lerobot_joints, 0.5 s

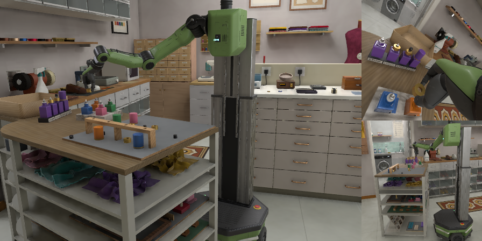R joints 30 47 67 -98 74, 459 -635 1039, -6 -5 -100, -17 -98 6, 14, tips 15 27 124, 15 67 125, 7 44 66, -10 42 59. Torso joints 825. Base. Camera 1714 593 1260, -86 -46 -24, -47 89 -2
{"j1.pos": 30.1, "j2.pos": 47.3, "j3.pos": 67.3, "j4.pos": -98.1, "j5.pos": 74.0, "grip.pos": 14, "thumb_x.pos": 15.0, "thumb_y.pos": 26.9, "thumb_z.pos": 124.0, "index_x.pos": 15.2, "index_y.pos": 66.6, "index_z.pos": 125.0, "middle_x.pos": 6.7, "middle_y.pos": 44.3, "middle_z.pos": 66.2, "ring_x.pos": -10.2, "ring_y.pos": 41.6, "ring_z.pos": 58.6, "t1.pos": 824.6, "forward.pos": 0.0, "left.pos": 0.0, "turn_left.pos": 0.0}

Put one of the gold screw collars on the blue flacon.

{"j1.pos": 32.9, "j2.pos": 44.4, "j3.pos": 62.8, "j4.pos": -91.5, "j5.pos": 71.7, "grip.pos": 0, "thumb_x.pos": 15.0, "thumb_y.pos": 31.8, "thumb_z.pos": 123.0, "index_x.pos": 15.2, "index_y.pos": 62.3, "index_z.pos": 123.9, "middle_x.pos": 6.6, "middle_y.pos": 44.4, "middle_z.pos": 66.2, "ring_x.pos": -10.2, "ring_y.pos": 41.6, "ring_z.pos": 58.5, "t1.pos": 824.6, "forward.pos": -0.4, "left.pos": 0.0, "turn_left.pos": 0.0}
